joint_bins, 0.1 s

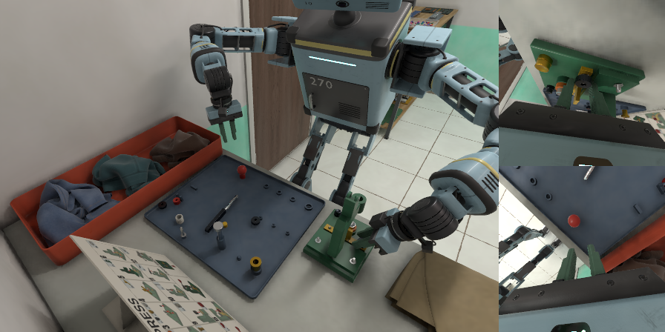R joints 127 45 -104 105 -80 76 0, 500 -195 160, 0 12 -99, 84 -53 -6, 23. L joints 110 55 -106 76 129 -60 -85, 556 318 49, 2 -57 -82, 100 3 0, 29. Torso joints 412. Base. Camera 1079 383 701, -58 -50 -64, -62 78 -5

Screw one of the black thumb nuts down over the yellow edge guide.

128 128 128 128 128 128 128 54 127 128 129 124 129 125 125 66 128 128 128 128
